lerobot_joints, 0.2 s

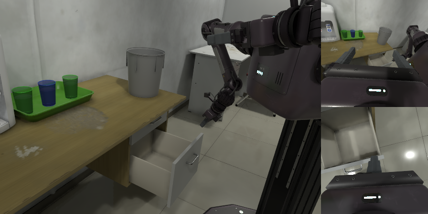R joints 125 86 125 124 52 -46 -63, 87 -453 644, 27 -39 -88, -81 -58 0, 0. L joints 19 64 26 142 -57 34 -74, 346 102 1173, 24 -94 -25, -95 -28 13, 110. Torso joints 631. Camera 651 603 1231, -27 -88 -40, -96 25 8
{"right_j1.pos": 125.0, "right_j2.pos": 86.1, "right_j3.pos": 125.1, "right_j4.pos": 123.7, "right_j5.pos": 51.8, "right_j6.pos": -46.5, "right_j7.pos": -63.1, "right_grip.pos": 0, "left_j1.pos": 19.0, "left_j2.pos": 63.6, "left_j3.pos": 25.7, "left_j4.pos": 141.5, "left_j5.pos": -57.4, "left_j6.pos": 34.5, "left_j7.pos": -74.1, "left_grip.pos": 100, "t1.pos": 631.2}

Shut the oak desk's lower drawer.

{"right_j1.pos": 129.2, "right_j2.pos": 100.8, "right_j3.pos": 123.9, "right_j4.pos": 117.5, "right_j5.pos": 55.2, "right_j6.pos": -46.4, "right_j7.pos": -75.2, "right_grip.pos": 0, "left_j1.pos": 19.0, "left_j2.pos": 63.7, "left_j3.pos": 25.6, "left_j4.pos": 141.4, "left_j5.pos": -57.4, "left_j6.pos": 34.4, "left_j7.pos": -74.3, "left_grip.pos": 100, "t1.pos": 631.1}
